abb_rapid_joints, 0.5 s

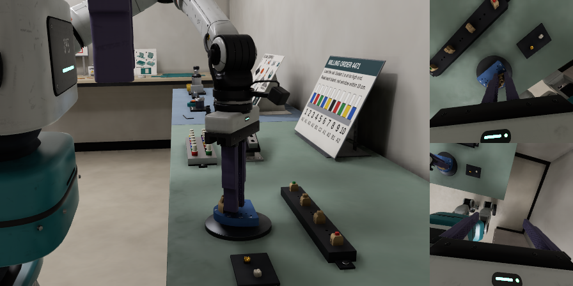R joints 156 68 -102 124 -39 115 -115, 231 -286 323, 0 0 -100, 0 -100 0, 128. L joints 121 13 -126 106 -64 58 39, 401 51 57, 0 0 -100, -59 -81 0, 17. Torso joints 353. Base. Camera 246 -646 336, 17 96 -23, 98 -18 -2
T_ROB_R: MoveAbsJ [155.8,67.9,-101.7,123.7,-39.3,115.3,-114.6], vmax, fine, tool0;
T_ROB_R: g_MoveTo 128.0;
T_ROB_L: MoveAbsJ [121.5,13.4,-126.1,106.0,-63.6,58.1,38.8], vmax, fine, tool0;
T_ROB_L: g_MoveTo 17.1;
Set_torso [353.0];
Set_base [0.0,0.0,0.0];

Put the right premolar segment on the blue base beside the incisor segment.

T_ROB_L: MoveAbsJ [120.7,13.2,-126.7,106.1,-64.6,57.1,39.4], vmax, fine, tool0;
T_ROB_L: g_MoveTo 32.1;
